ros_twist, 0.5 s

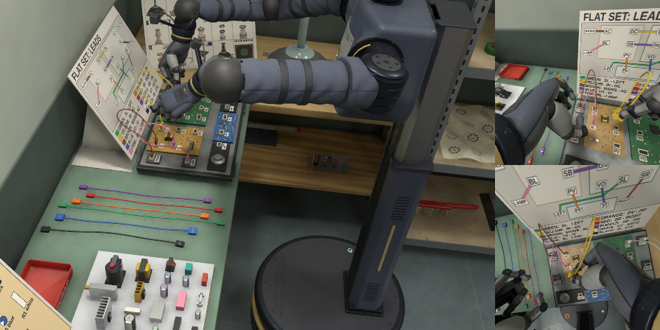R 562 -97 973, -30 68 -67, 65 -38 -66, 0, tips 14 38 125, 16 56 126, 6 45 62, -10 43 56, -22 41 51. L 552 1 967, 16 -46 -87, -87 -49 10, 22, tips 17 -21 107, 17 -72 107, 6 -43 74, -10 -41 65, -22 -39 59. Base. Camera 308 1279 1899, 1 -76 -65, -99 -8 7

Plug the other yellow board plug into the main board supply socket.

right_twist: {linear: {x: 0.026, y: -0.175, z: -0.072}, angular: {x: -0.45, y: -0.84, z: 0.69}}
right_gripper: {position: 0.000}
right_thumb: {thumb_x: 0.000, thumb_y: 0.000, thumb_z: 0.000}
right_index: {index_x: 0.000, index_y: 0.000, index_z: 0.000}
right_middle: {middle_x: 0.000, middle_y: 0.000, middle_z: 0.000}
right_ring: {ring_x: 0.000, ring_y: 0.000, ring_z: 0.000}
right_little: {little_x: 0.000, little_y: 0.000, little_z: 0.000}
left_twist: {linear: {x: 0.067, y: -0.076, z: -0.019}, angular: {x: -0.10, y: 0.28, z: -0.46}}
left_gripper: {position: 0.022}
left_thumb: {thumb_x: 0.000, thumb_y: 0.000, thumb_z: 0.000}
left_index: {index_x: 0.000, index_y: 0.000, index_z: 0.000}
left_middle: {middle_x: 0.000, middle_y: 0.000, middle_z: 0.000}
left_ring: {ring_x: 0.000, ring_y: 0.000, ring_z: 0.000}
left_little: {little_x: 0.000, little_y: 0.000, little_z: 0.000}
cmd_vel: {linear: {x: 0.000, y: 0.000}, angular: {z: 0.000}}
